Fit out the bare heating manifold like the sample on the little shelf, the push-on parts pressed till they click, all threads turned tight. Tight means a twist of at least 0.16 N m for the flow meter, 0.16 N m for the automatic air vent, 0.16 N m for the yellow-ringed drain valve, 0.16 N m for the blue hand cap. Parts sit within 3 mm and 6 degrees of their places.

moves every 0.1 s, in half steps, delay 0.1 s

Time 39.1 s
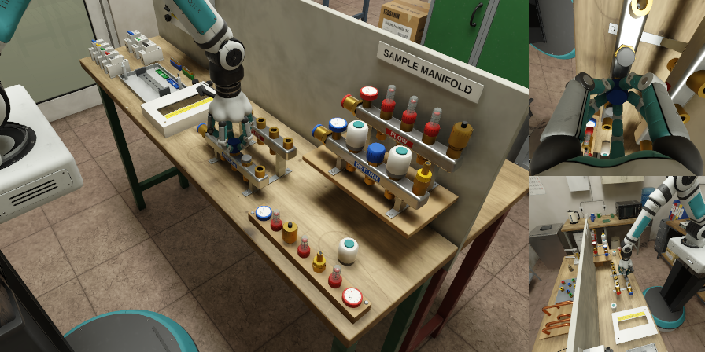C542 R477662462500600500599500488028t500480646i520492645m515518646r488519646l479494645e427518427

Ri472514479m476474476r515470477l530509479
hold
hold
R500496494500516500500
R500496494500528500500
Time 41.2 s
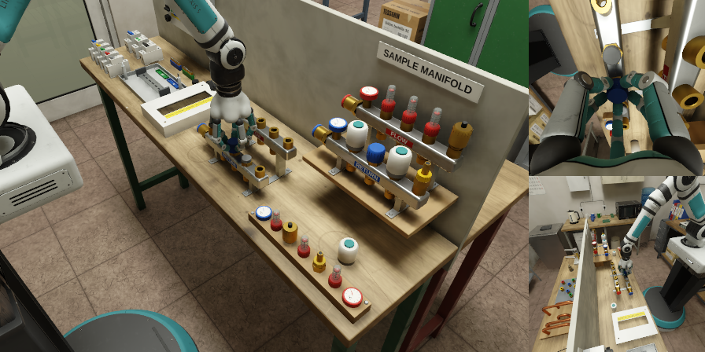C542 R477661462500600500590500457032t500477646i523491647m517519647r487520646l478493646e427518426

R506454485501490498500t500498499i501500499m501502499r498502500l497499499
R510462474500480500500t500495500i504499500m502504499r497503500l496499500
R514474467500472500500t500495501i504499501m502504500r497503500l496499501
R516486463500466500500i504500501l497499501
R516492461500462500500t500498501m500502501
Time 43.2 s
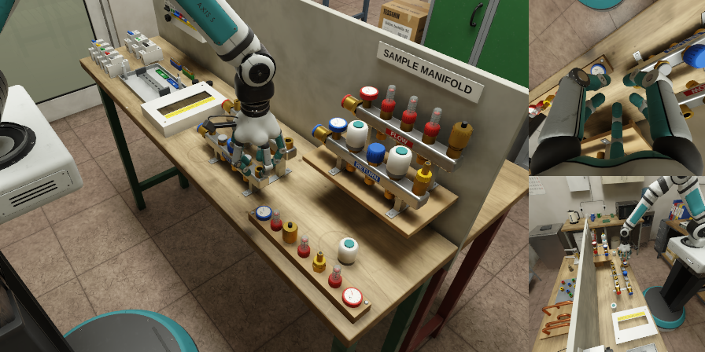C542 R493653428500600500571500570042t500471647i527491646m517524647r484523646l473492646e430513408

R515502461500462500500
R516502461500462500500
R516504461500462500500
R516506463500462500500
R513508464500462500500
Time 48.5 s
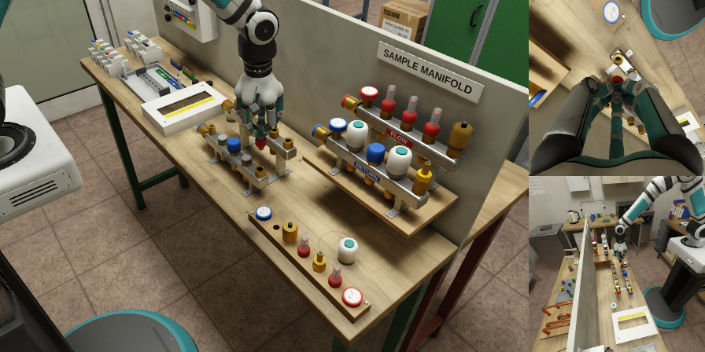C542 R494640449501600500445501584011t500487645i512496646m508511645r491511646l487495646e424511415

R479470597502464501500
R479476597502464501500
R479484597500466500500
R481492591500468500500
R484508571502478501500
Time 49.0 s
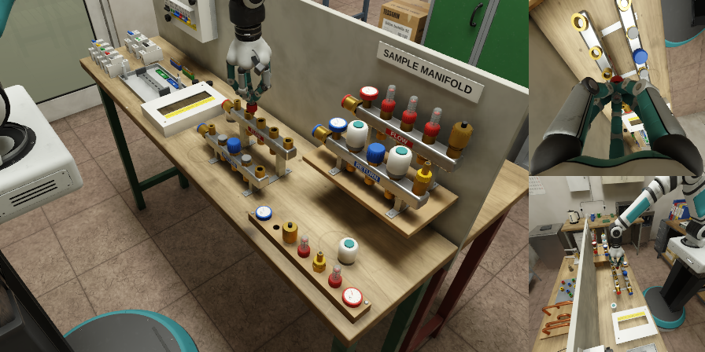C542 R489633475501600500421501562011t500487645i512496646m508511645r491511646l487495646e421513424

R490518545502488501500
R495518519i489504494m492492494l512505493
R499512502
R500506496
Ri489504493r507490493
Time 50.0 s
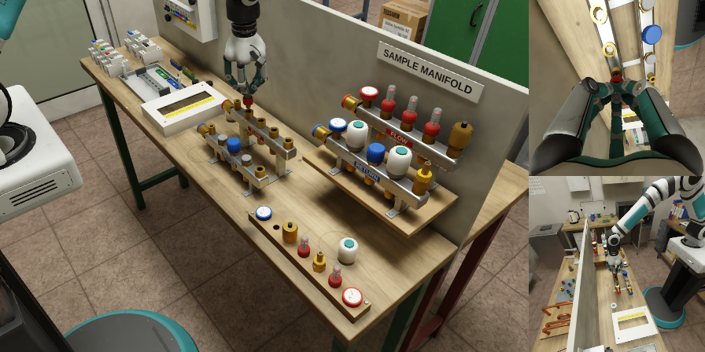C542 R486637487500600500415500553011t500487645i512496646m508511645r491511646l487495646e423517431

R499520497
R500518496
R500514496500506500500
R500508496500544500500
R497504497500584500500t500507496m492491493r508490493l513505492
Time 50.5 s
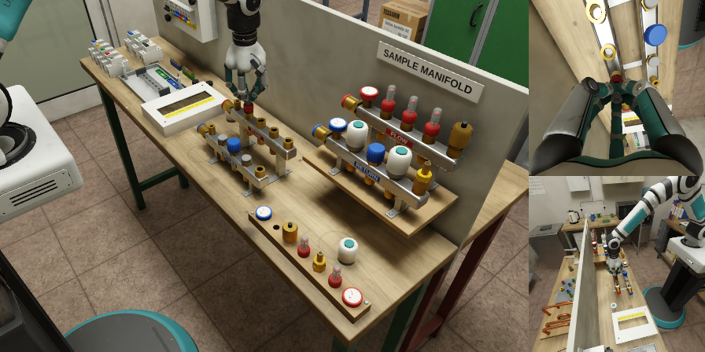C542 R486642487500600500416500554011t500487645i512496646m508511645r491511646l487495646e424519432

R499504497500606500500t500508495i487504492m491489492r509488492l515506491
R499504497500610500500t500510494i485505490m490488490r510487490l517506489
R499502497500610500500t500509495m489488491
R500502496502610501500l516506490
R500502496502610501500m489489491r509487491
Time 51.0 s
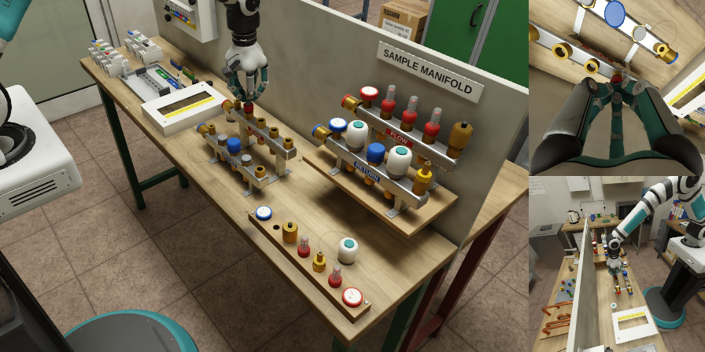C542 R486642487500600500488500599010t500488645i511496646m508510645r492511645l487496646e424519433

R500502496500610500500
R500502496500610500500
R500502496500610500500
R500502496500612500500
R500502496500612500500
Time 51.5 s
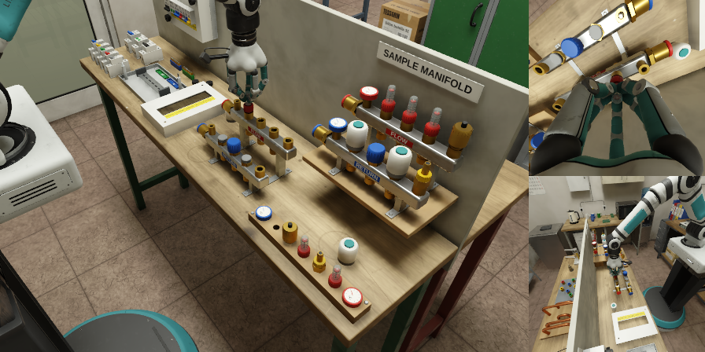C542 R486642487501600500577500564011t500488645i512496646m509511645r492511646l487496646e424519433

R500502496502610501500
R500502494502610501500
R500502494500610500500i486506491m488489491r508486491l516505490
R500502494499610502500
R500502494500610500500
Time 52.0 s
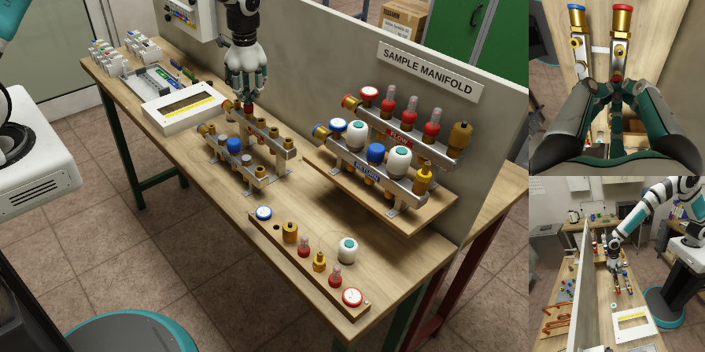C542 R486643487500600500595500470010t500487645i512496646m509511645r492511645l488495646e424519433

R498502493500612500500
R498502493500612500500
R498502493500610500500
R498502493500610500500
R498502493500610500500
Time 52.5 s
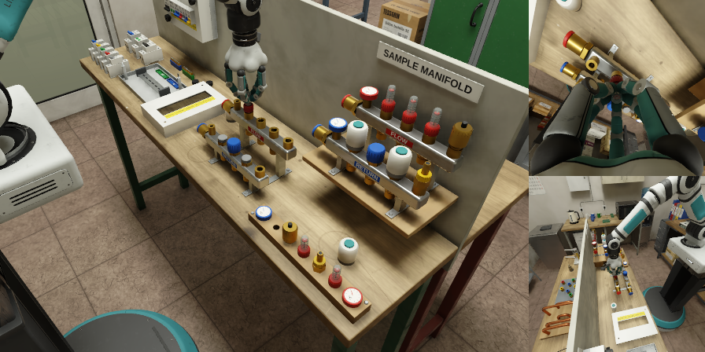C542 R486643487500600500526500403010t500487645i512496646m508510645r492511645l488495646e424519433

R498502495500610500500
R498502495500604500500
R498502495500566500500
R498502495499526502500
hold
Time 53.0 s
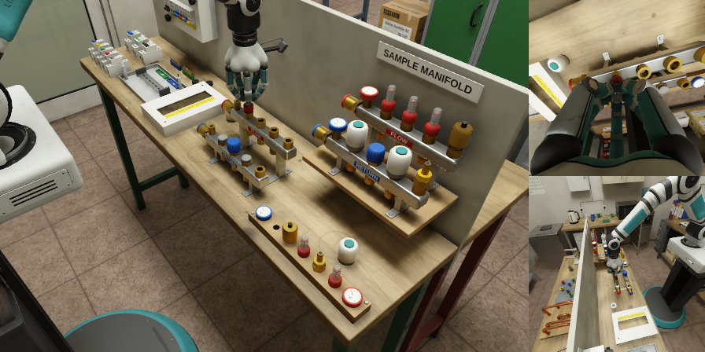C542 R487643487500600500443500418010t500487645i512496646m508510645r492511645l487495646e424519433

hold
R498502495500500500500t500507496i489505494m491492494r506490494l512505493
R498502495500498500500t500503499i496502498m497497498r502497498l504502498
Rt500499500i501500500m500501500r500501500l499500500
R498502495500490500500
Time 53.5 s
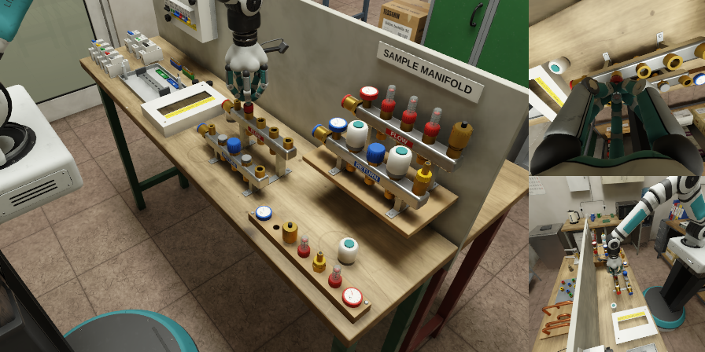C542 R487643487500600500442500419012t500487645i512495646m509511646r491511646l487495646e425520433

R498502495500454500500t500499500m500501500r500501500
R498502495500416500500i501500500m501501500r499501500l499500500
R498500495500396500500t500497500i503499500m502502500r498502500l497499500
R498498495500392500500t500497499l497499499
R499498497500392500500i502498499
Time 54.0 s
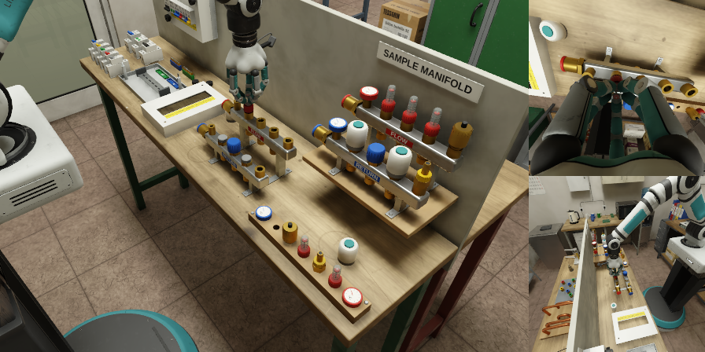C542 R486643487500600500499500400017t500483646i515495646m510513646r490513646l484494646e424519433

R499498497500392500500i501499500r500501500l499500500
R499498497500392500500t500501500
R499496497500392500500t500500501i502500501m501501500r500501500l499500501
R501496498500392500500t500499501m501502500
R501498498500392500500t500498501r499501500l499500500
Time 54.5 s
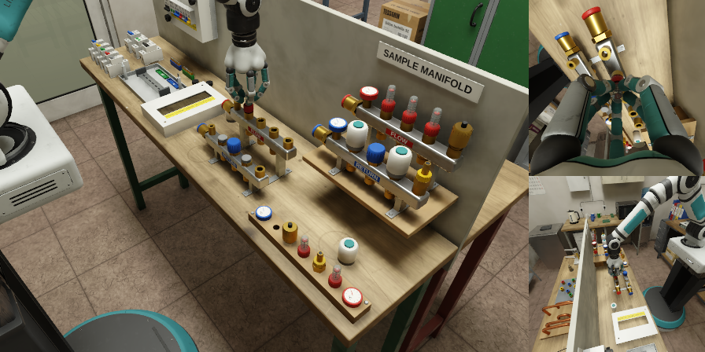C542 R486643487500600500583500444020t500482645i517494646m511514646r489515646l482493646e424519433

R500498496500392500500t500498501i501500500m501502501
R500498496500392500500i501500500r499501501l499500500
R499498497500392500500
R501498498500392500500
R501496498500392500500
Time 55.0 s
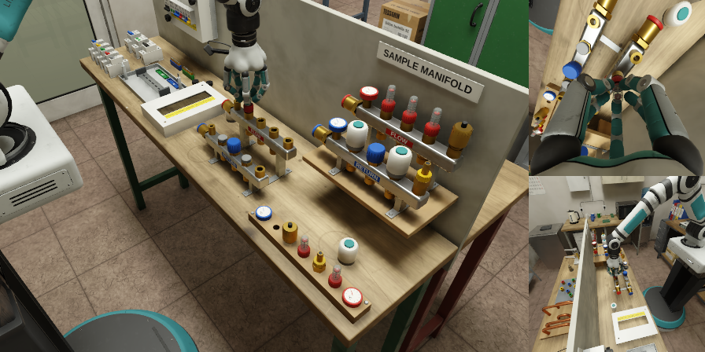C542 R486643487500600500592500539024t500480646i519494646m512516647r488516647l481493646e424519432

R499496497500392500500
R499498497500392500500
R500498496500392500500
R500498496500392500500
R499498497500392500500
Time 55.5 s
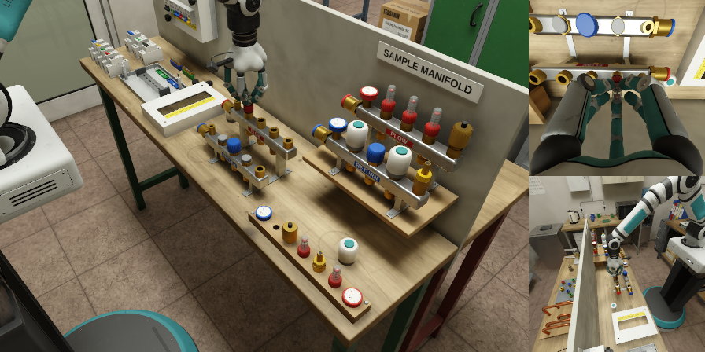C542 R486643487500600500518500598024t500480646i519494646m512516647r488516647l481493646e424519432

R499498497500392500500
R499498497500392500500
R500498496500392500500
R501496498500392500500
R501496498500392500500
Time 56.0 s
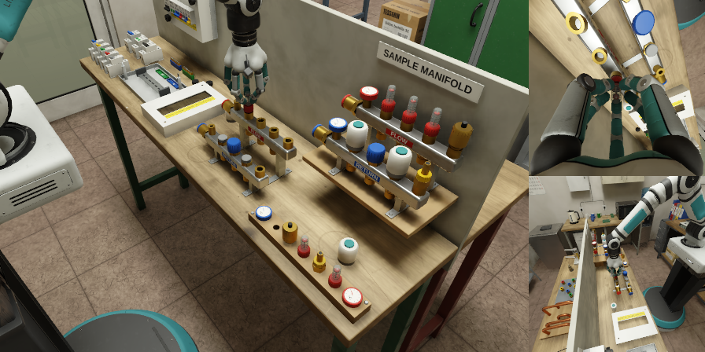C542 R486643487500600500427500569024t500480646i519494646m512516647r488516647l481493646e424519432

R499498497500392500500
R500498496500392500500
R499498497500392500500
R499498497502392501500
R499498497502420501500
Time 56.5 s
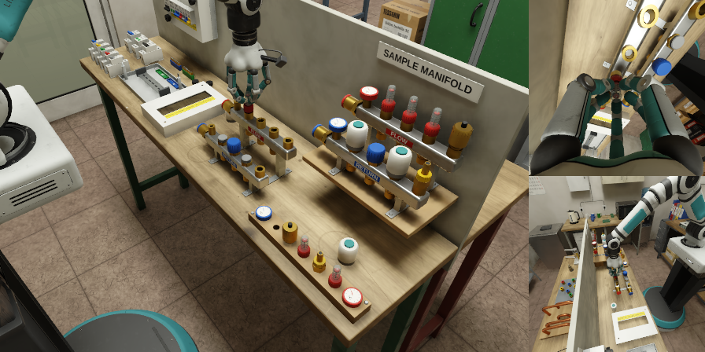C542 R486642487500600500403500477024t500480646i519494646m512516647r488516647l481493646e424519433

R500498496501462498500
hold
hold
Rr501499499
Rt500503500i497501500m498497500r503496499l503501500
R501498498500502500500t500505500i496501500m497496500r503496500l504502500
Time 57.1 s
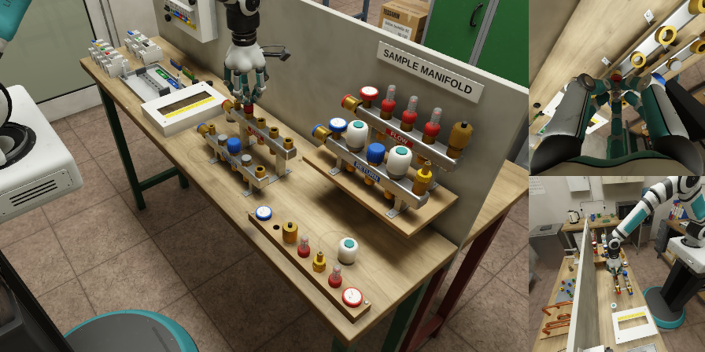C542 R486642487500600500412500452024t500480646i519494646m512516647r488516647l481493646e424519432

Ri496502500m497496500
R499498497500510500500t500505500i495502500m497496500r503496500l504502500
R500498496502546501500m497497500l504502500
R500498496502584501500t500503498i496501497m497497497r503496497l504501498
R500498496500604500500t500506496i492503494m494493494r505492494l508502495
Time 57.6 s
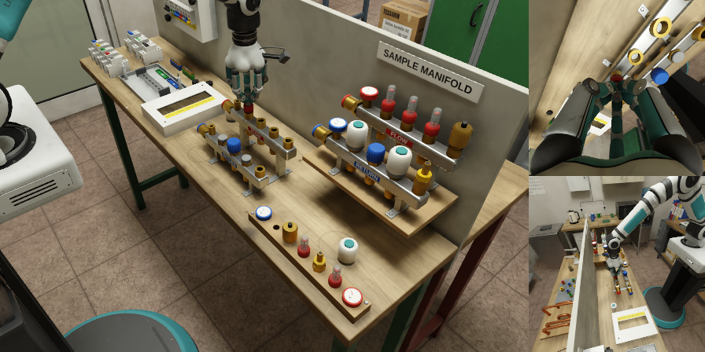C542 R486642487500600500404500473013t500485647i514495647m509512647r492512647l485496647e424519432

R499498497500608500500t500509494i488505491m492489491r508488491l514503491
R499498497500608500500t500510494i488505492
R500496496500608500500
R500496496500608500500t500509495m492491493l513502492
R500496496500608500500i489505493r506488492
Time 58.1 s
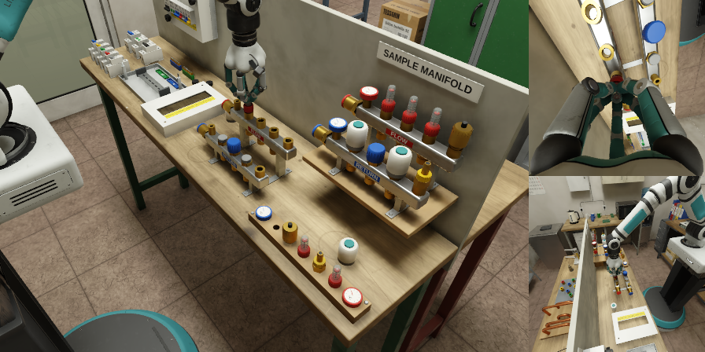C542 R486643487500600500424500565010t500487646i512496645m508510645r493511646l487496646e424519432

R500496496500608500500
R500496496500608500500
R500496496500608500500
R500496496502608501500
R500496496502608501500
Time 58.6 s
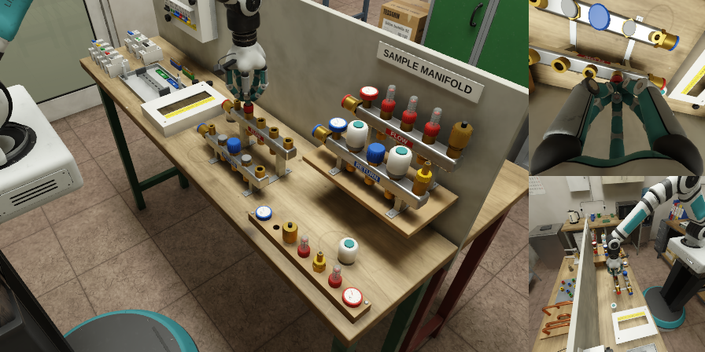C542 R486643487500600500513500599010t500487646i513496645m508510645r493511646l487496645e424519433

R500496496500610500500
R500496496500610500500
R498496495500608500500
R498496495500608500500i489505493m493490493r506487492l513501492
R500496496500608500500
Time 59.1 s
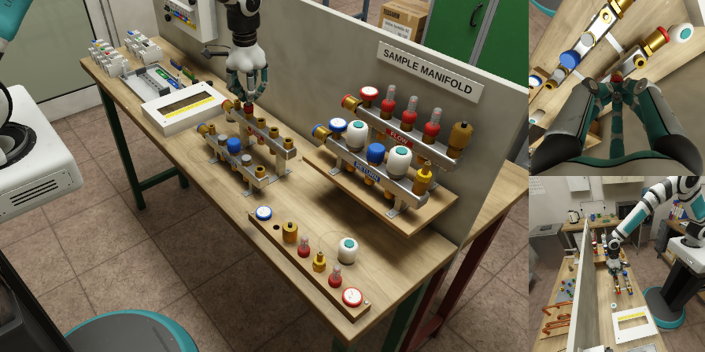C542 R486643487500600500590500543011t500487646i513496645m508511645r493511646l487496645e424519433

R500496496500608500500
R498496495500608500500
R498496495500608500500
R498496495500608500500
R498496495500608500500
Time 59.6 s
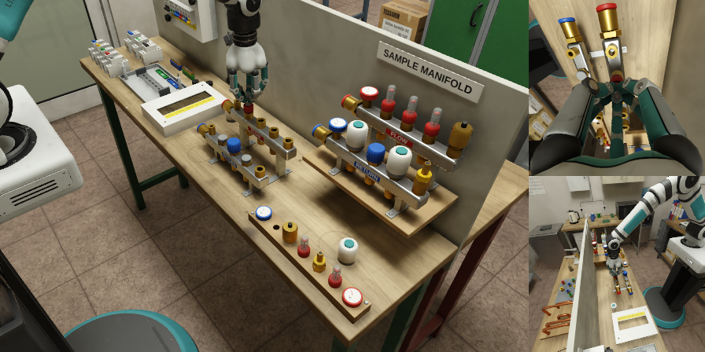C542 R486643487500600499586500448010t500487646i513496645m508510645r493511646l487496645e424519433

R498496495500608500500i489506493m492491493r504487492l513501493
R498496495500608500500
R500496496500610500500
R498496495500610500500
R497496497500608500500
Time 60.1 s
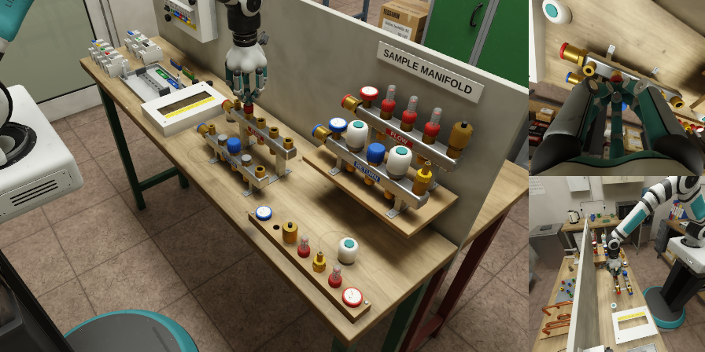C542 R486643487500600499513500401010t500486646i513496645m508510645r492510645l487495645e424520433

R499496497500608500500
R499496497500580500500
R500496496500538500500
hold
Rt500510494m494491494
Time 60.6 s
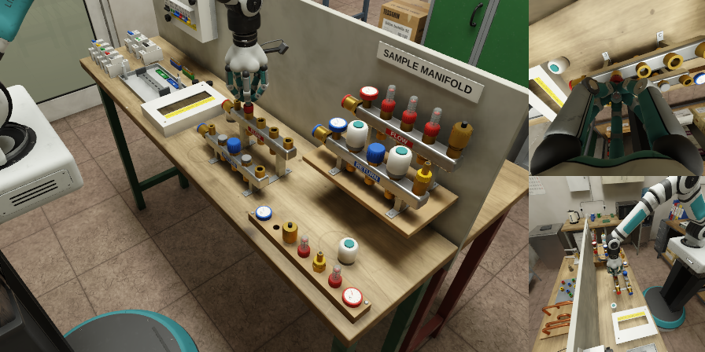C542 R486643487500600500441499419010t500486646i513496645m508510645r492510645l487495645e425520433

Rt500509494i490506494m494492494r505489493
Rt500504498i495503497m497496498r502494497l506501497
Rt500500501i500499500m499500500r499500500l500500501
R499496497500498500500t500499500i501500500m500501500l499500500
Rm500501500r500501500
R499498497500470500500t500499499i501500499m501501499r500501499l500500499
R499498497502428501500i501500499m501501499r499501499l499499499
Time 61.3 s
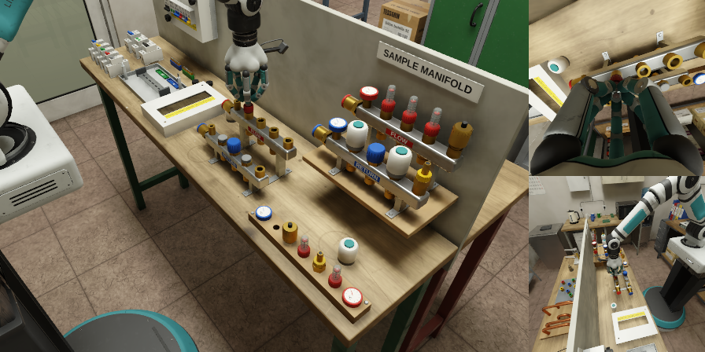C542 R486643487500600500442499419014t500484646i514495646m508512646r491511646l485495646e425520433

R499498497502402501500t500497500i503499500m502502500r498502500l497499500
R500498496500394500500l498499500
R500498496501392498500m501501500
R499498497500392500500m501502500r499502500l499500500
R499498497500392500500i501500501m501502501r499502501l498500501
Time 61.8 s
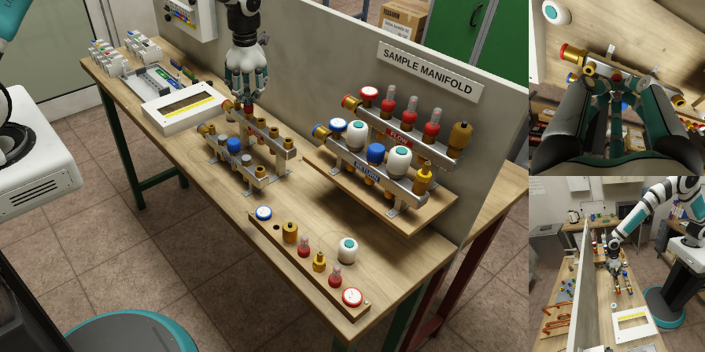C542 R486643487500600500521500402019t500481646i517494646m510514645r489513646l483494646e424519433

R501498498500392500500t500499500r499502501
R499498497500392500500i501500501m501502501
R499498497500392500500r500501500
R500498496500392500500r500501500
R501498496500392500500
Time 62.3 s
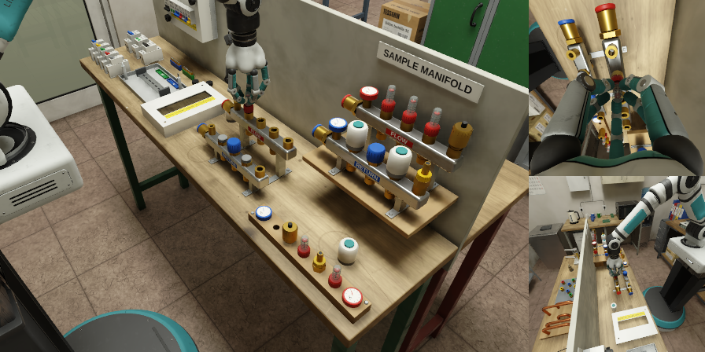C542 R486643487500600500593500464023t500480646i519494647m511516646r488515647l482494647e424519433

R501498498500392500500
R499498497500392500500
R499498497500392500500
R500496496500392500500
R500496496500392500500
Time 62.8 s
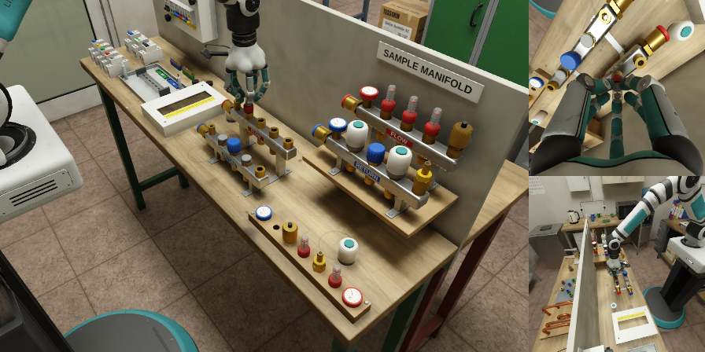C542 R486643487501600500581500558024t500480646i519494647m512516646r488516647l482494647e424519433

R499498497500392500500
R501498498500392500500
R501498498500392500500
R499498497500392500500
R499498497500392500500
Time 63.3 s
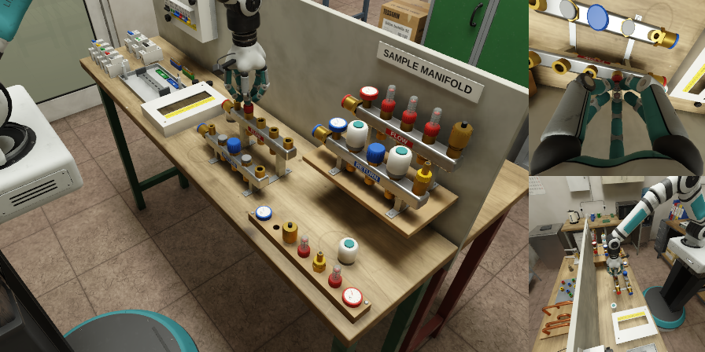C542 R486643487500600500496500600024t500480646i519494647m512516646r488516647l482494647e424519432

R499498497500392500500
R500498496500392500500
R500498496500392500500
R500498496500392500500
R499498497500392500500
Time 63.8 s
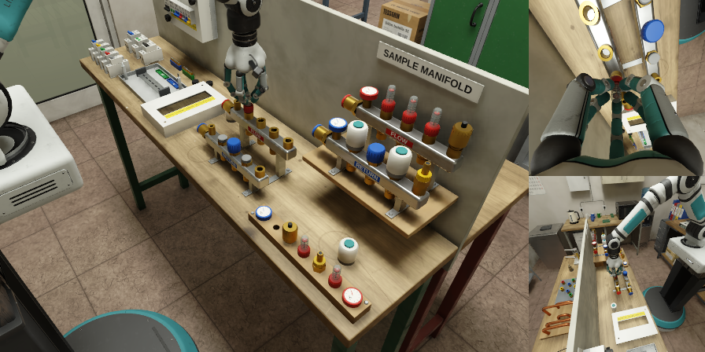C542 R486643487500600500414500551024t500480646i519494647m512516646r488516647l482494647e424519432

R499498497500392500500
R499498497500392500500
R499498497500404500500
R499498497500444500500
hold
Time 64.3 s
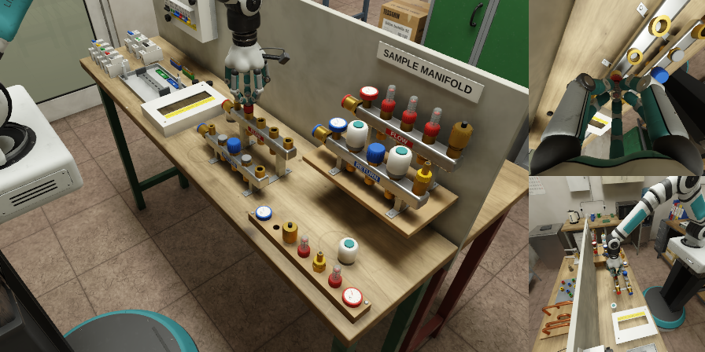C542 R486643487500600500409499459024t500480646i519494647m512516646r488516647l482494647e424519433

hold
Ri499500500m500499500l501500500
Rt500503500i496501500m498497500r502497500l504501500
R501498496502502501500t500504500i495502500m497496500r503496500l505502500
R501498496502510501500i495502500m497496500r503496500l505502500
R500498496501546498500t500504501i495501500m497496500r503496500l504502500
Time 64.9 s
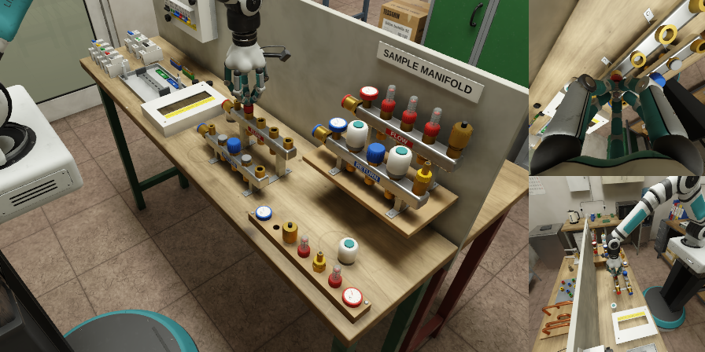C542 R486643487500600500412499452021t500482646i517495647m511515647r489515647l483494647e424519433

R499498497500584500500t500504501m498497500l501500500
R499498497500604500500t500501499i496501497m498498498r502497498l505501497
R500500496500608500500t500505496i490505494m495493495r504492495l511502494
R499500497500608500500t500508494i487506491m492490492r507488491l515504491
R499498497500608500500t500509494i486507491m492489492r508487491l516504491
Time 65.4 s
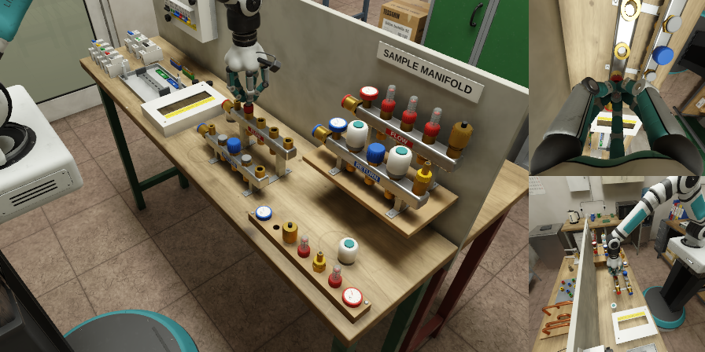C542 R486643487500600500402500522012t500485646i512495647m508511646r492512647l486497647e424519432

R500498496500608500500r507487491
R500496496500608500500l515503491
R500496496500608500500m491491492
R500496496500608500500i487507491l516502491
R500496496500608500500
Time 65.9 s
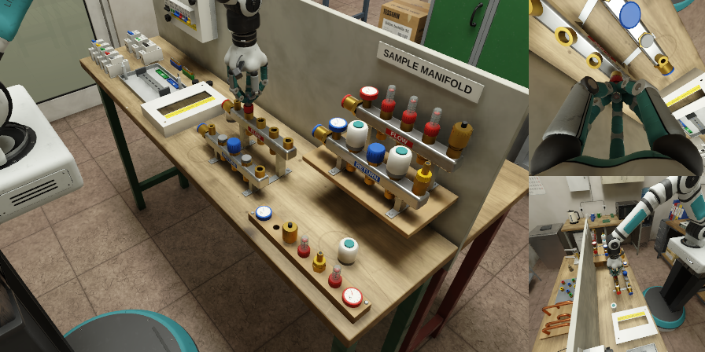C542 R486643487500600500464500593011t500486645i512495646m508510645r493511646l487497646e424519433

R500496496500608500500
R500496496500608500500
R500496496500608500500
R500496496500608500500
R500496496500610500500
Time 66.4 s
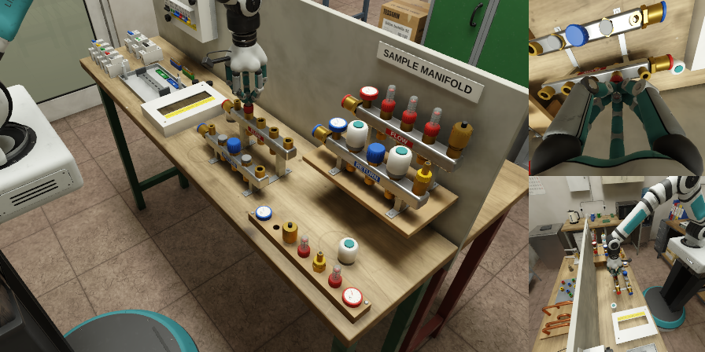C542 R486643487500600500550500586011t500486645i512495646m508510645r493512646l487497646e424519433

R498496495500610500500i487508491m491491493r506486491
R498496495500608500500
R498496495502608501500
R498496495502608501500
R498496495500608500500
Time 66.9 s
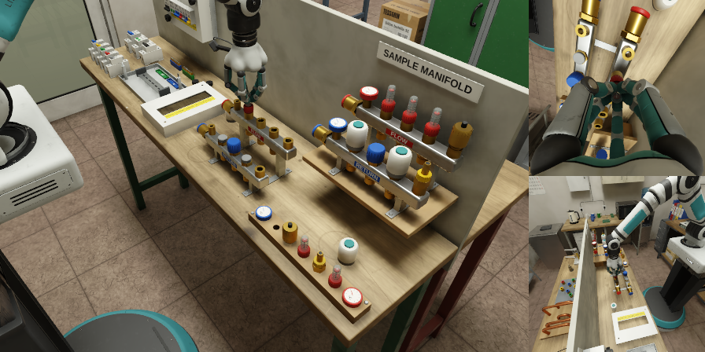C542 R486643487500600500600500495011t500486645i512496646m508510645r493511646l487497646e424519433

R498496495500608500500
R498496495500608500500
R498496495500608500500
R498496495500608500500
R498496495500608500500
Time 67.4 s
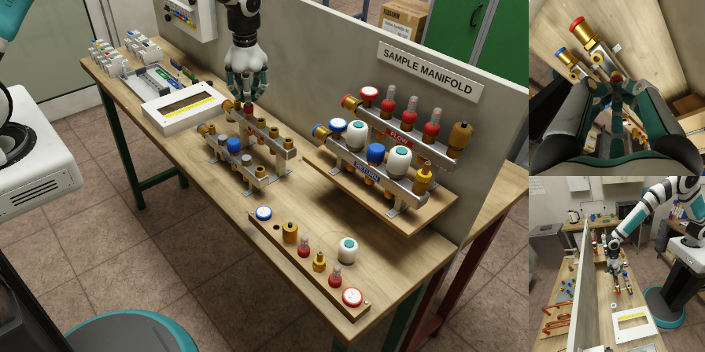C542 R486643487500600500551500414011t500486645i512496646m508510645r493511646l487497646e424519433

R498496495500608500500
R497496497500608500500
R497496497502608501500
R499496497502582501500t500508496i487509491m490492493r505486492
R499496497500538500500
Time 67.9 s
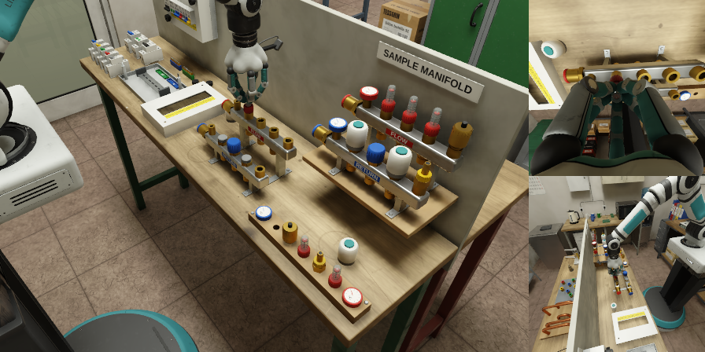C542 R486643487500600500456500410011t500486645i512495646m508510645r493511646l487496646e424519433

hold
R499496497500500500500t500505497i491507494m494495496r503490494l511501494
Ri490506494m494494496r504489494l512502494
Rt500503499i495503497m497497498r502495497l506501497
Rt500501500i499500500m500499500r501500500l500501500
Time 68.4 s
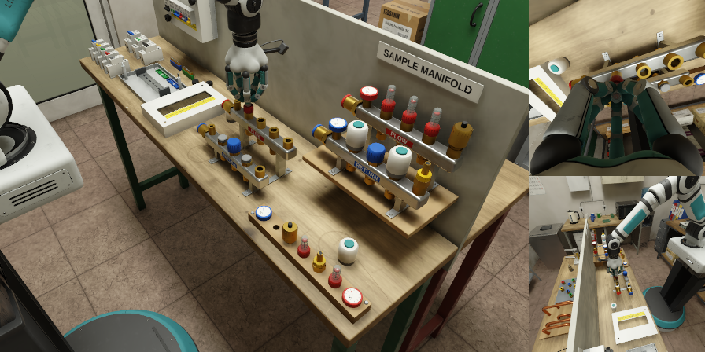C542 R486643487500600500441500419011t500485646i512496646m507511646r492511646l487495647e425520433

R499498497500498500500t500499500i501500500m501500500r500501500
Rm500501500l500500499
R497498497500470500500t500499499i501500499m500501499r499500499l499500499
R499498497500428500500t500499499i501500499m501501499r499501499
R499498497500402500500t500497500i503499499m502503499r498502500l497499500
R499498497500394500500m502502500
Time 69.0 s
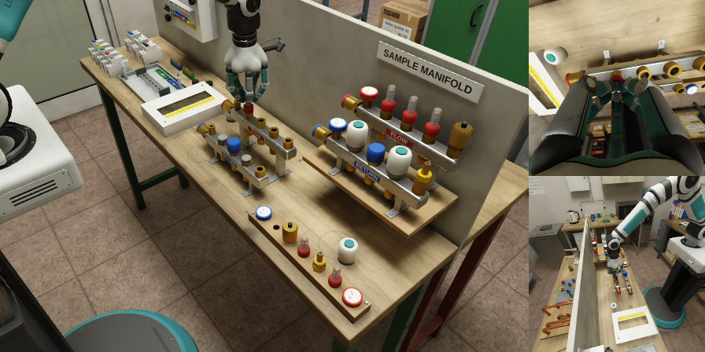C542 R486643487500600500463500407015t500483645i515496647m508512646r491512646l485495646e425520433

R500498496500392500500t500499500
R500498496500392500500i502499501m501501501r499502500l498499500
R500498496500392500500t500499501m501502501
R501498498500392500500m502502501
R501498498500392500500i501499500r499502501l499500500
